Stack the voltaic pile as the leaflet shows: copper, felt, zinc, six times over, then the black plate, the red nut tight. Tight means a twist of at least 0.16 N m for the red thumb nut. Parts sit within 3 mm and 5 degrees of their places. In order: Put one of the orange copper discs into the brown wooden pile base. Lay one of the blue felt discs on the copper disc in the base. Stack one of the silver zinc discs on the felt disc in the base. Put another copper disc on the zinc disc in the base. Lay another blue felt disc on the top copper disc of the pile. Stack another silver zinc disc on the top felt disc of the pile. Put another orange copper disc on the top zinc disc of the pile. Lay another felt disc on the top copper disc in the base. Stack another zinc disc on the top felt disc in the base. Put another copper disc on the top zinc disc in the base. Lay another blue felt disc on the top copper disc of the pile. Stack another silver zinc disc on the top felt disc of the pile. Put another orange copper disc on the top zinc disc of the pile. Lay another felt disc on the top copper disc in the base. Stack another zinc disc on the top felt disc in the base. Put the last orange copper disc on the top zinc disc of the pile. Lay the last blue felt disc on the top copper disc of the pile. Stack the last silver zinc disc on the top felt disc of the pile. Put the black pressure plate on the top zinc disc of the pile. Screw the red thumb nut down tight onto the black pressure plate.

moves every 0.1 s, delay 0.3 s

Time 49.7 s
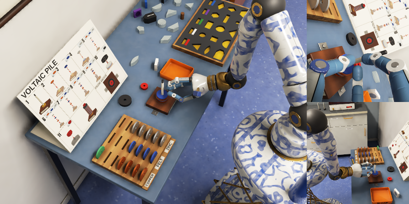C555 R508767448407535506489457590013t500486646i514508647m488507646e577664447

R473498476494509474500
R472498475493509474500
R472499475492508475500
R472501475492507475500
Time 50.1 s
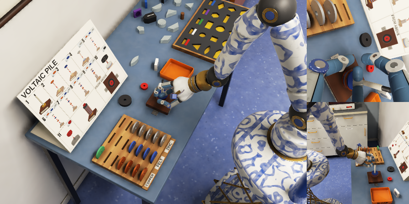C555 R498766437427567512487469594014t500485647i513507647m487507647e573648423

R472504476492507475500e464519475
R473508478492506475500e461528487
R477515483493505475500e457538495
R482521485493505477500
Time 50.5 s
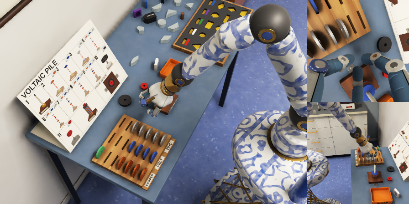C555 R487766426459591510490485598014t500485647i513507647m487507647e563647405

R490521492496503486500
R497516498498501495500
R501508500
R501503500500500500500
